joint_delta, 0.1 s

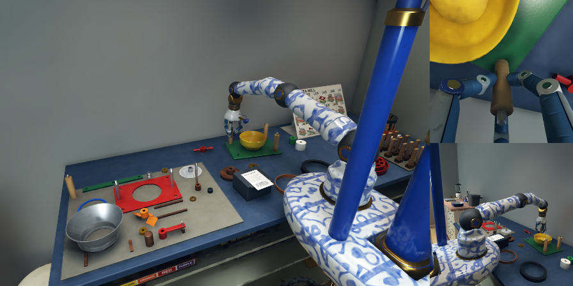R joints -3 71 14 36 -13 68 -68, 728 92 72, 10 3 -99, 18 98 5, 17, tips 0 -15 145, 14 8 145, -15 9 145. Torso joints 590. Base. Camera -411 661 686, 82 -34 -47, -39 -92 0

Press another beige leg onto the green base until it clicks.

R498515499485500505498512t501530480i463479467m537479467 T499 B500500500
